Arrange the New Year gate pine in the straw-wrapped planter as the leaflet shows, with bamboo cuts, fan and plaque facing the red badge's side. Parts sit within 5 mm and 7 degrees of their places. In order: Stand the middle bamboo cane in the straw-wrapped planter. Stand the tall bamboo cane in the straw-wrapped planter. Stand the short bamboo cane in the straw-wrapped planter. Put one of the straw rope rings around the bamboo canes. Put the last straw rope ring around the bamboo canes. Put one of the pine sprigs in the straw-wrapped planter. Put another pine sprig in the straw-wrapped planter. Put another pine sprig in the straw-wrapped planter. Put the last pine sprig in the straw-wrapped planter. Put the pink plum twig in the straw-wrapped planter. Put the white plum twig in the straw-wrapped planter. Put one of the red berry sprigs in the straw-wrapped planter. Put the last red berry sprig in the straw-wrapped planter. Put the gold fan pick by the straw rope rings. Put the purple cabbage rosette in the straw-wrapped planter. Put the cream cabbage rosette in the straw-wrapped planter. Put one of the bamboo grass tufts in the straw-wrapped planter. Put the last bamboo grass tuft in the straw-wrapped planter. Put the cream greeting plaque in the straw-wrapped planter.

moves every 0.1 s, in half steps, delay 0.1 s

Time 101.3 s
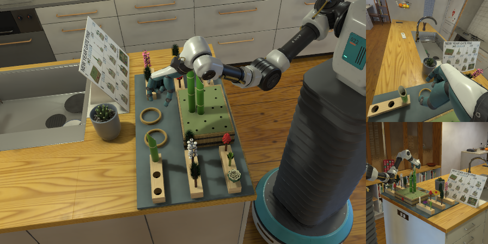C548 R466695450481590461410500545028t515517624i515576625m507543574r490540566l478539559e562695482

R473566453489460506500
R476562458486462505500
R482560461484464505500
R486556463481466504500
R489550468478468504500
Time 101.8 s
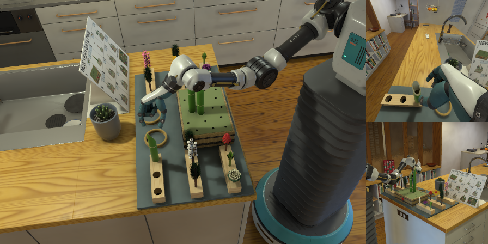C548 R460711439494585448401500513028t515517624i515576625m507543574r490540566l478539559e560697487

R494542472477472502500
R497530480481480501500
hold
R503500498
hold
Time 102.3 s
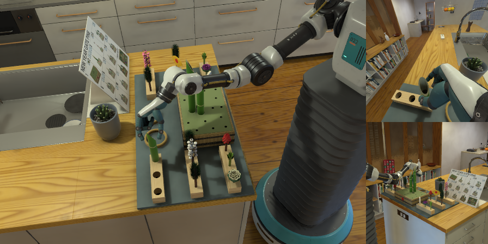C548 R458719434503577436400500495028t515517624i515576625m507543574r490540566l478539559e557696491

R504496499500500500500
hold
R503496500
hold
hold
hold
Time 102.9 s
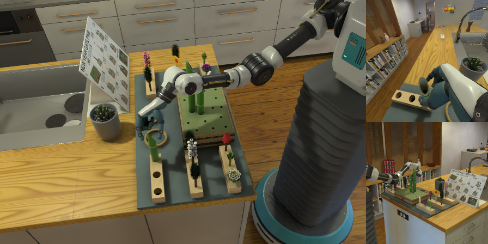C548 R458719434503577436400500495028t515517624i515576625m507543574r490540566l478539559e557696491

R504498499
hold
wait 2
R504508499
R504520499500502500500
R504528499
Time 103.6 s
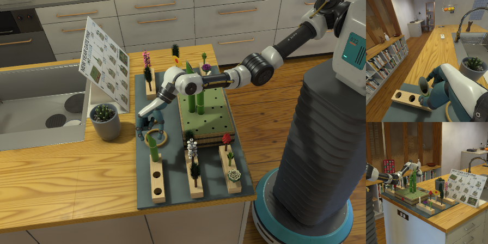C548 R458720434503577436400500495028t515517624i515576625m507543574r490540566l478539559e557696491

R504526499
R506524501500502500500
R504518499
R504510499
hold
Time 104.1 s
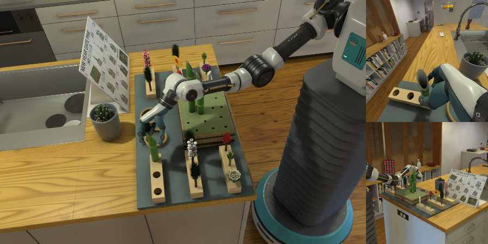C548 R458728434502577436400500497028t515517624i515576625m507543574r490540566l478539559e559698492

hold
Rt500506500i500494500
Rt500512500i500488500
Rt500512500i500488500
Rt500511500i500489500
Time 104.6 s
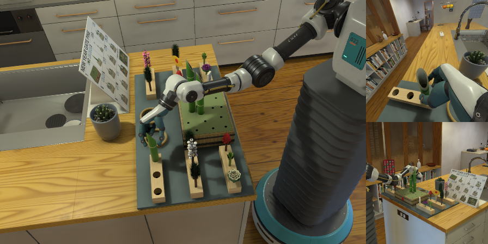C548 R458728434502577436400500497017t515524624i515569625m507543574r490540566l478539559e559698492

Rt501503499i501495499
Rt501511497i502488496m500500497r500500498l501500498
Rt502519493i504480492r500500497
Rt502521493i503480493m500500497l501500497
Rt502523493i503479493m500500497r500500497
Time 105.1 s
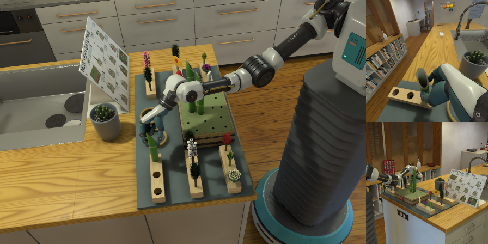C548 R458728434502577436400500497011t515528624i516564625m507543572r490540564l479539557e559698492

Rm500500497r500500497l500500498
Rm500500497l500500498
Ri504478492m500500497r500500497l500500498
hold
Rm500500497r500501497l500501498
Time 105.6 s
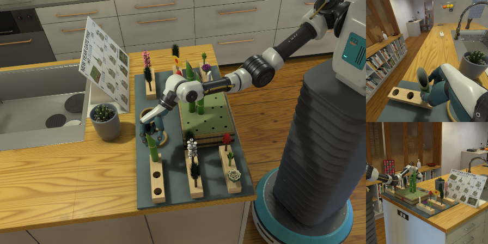C548 R458728434502577436400500497011t515529624i515565625m507543567r490540560l479540554e559698492

R503482500
R503456500m500500497l500501498
R503432500m500501498r499501498
R504426499
R505422504
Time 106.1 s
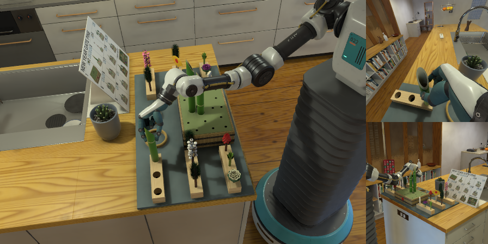C548 R458720434502577436400500497011t515529624i516565625m507544564r490541557l478541552e558697491

R503414510t503521493m500501499r500502499l500501499
R501406529498504501500
R500408554500508500500
R504422579500512500500
R509436600500516500500
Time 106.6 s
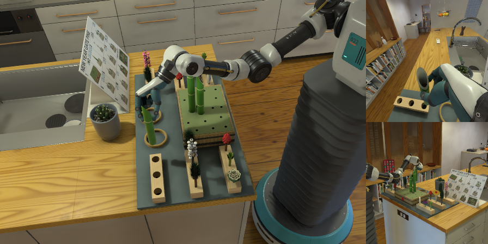C548 R458699441499577436400500501011t515529624i516565625m507545562r490543556l478542551e555694493

R518458609500518500500
R525472611500520500500
R533482612500522500500
R542490611500522500500
R549496608502524499500
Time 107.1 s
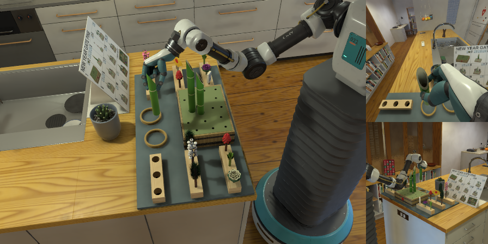C548 R462691469487576437402499519011t515529624i516565625m507545562r490543556l478542551e555703509

R558500606500526497500
R570504598499526498500
R580508588500526500500
R594516570500526500500
R603522546502524499500
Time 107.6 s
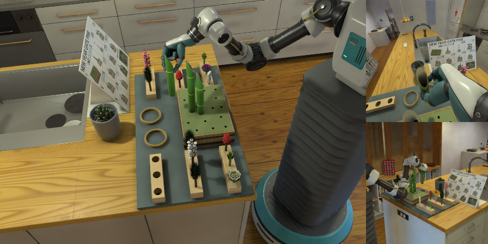C548 R478692494473576441409499541011t515529624i516565625m507545562r490543556l478542551e562714535

R605530517500522497500
R599538486500516497500
R578542467499510498500
R552538462502506499500
R526530471
